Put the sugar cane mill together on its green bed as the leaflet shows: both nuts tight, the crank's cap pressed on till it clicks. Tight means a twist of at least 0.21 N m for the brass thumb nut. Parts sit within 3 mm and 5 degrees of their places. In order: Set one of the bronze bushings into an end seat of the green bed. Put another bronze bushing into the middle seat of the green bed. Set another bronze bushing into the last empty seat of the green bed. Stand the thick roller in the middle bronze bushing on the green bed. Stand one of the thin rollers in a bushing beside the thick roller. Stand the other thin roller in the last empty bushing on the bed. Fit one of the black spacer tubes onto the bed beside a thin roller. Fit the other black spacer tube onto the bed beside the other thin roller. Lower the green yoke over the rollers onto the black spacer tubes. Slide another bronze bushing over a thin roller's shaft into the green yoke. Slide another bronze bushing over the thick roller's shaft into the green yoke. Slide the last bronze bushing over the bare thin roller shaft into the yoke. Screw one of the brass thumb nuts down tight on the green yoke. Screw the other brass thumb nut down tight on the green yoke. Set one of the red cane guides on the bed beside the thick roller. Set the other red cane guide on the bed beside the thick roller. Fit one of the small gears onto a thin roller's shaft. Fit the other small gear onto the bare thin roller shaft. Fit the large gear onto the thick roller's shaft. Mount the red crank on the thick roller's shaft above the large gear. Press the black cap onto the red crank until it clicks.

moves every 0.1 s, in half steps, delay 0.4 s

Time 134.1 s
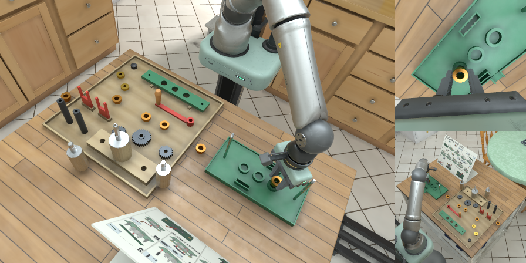C554 R575669332500600500470500595030e549565406

R500510500
R500510500
R500508500
hold
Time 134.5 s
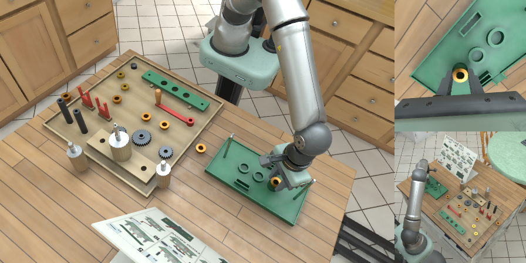C554 R575671332500600500470500595030e549566405

hold
R500502500500500500513
hold
hold
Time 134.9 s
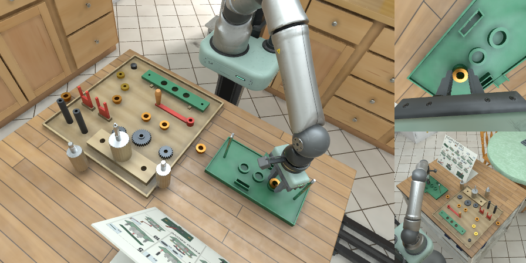C554 R575673332499600500470500595030e549567405

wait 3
R487472505
R473442515
R454426525
R442422533
